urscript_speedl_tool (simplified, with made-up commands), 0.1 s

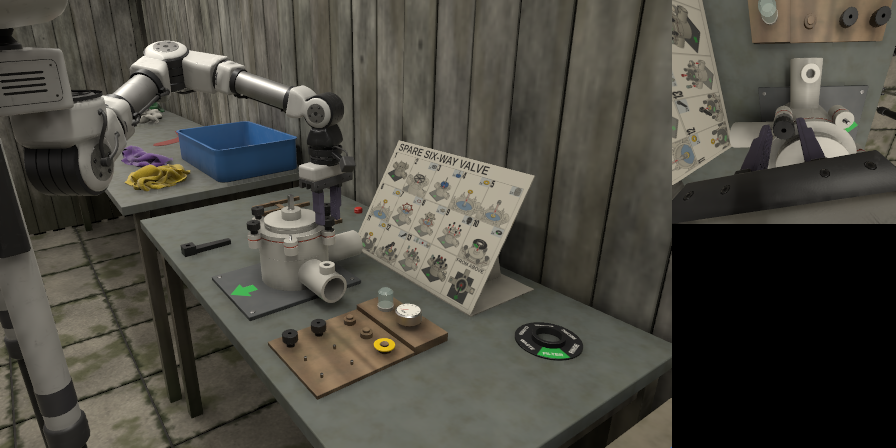R -30 381 1017, 0 100 1, -71 0 -70, 34. Base. Camera 1310, -1 37 93, 100 3 0

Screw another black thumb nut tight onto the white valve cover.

speedl(in_tool([0.000, 0.000, 0.000, 0.00, 0.00, 0.00]), a=5)
rq_move(217)
set_base([0.000, 0.000, 0.00])
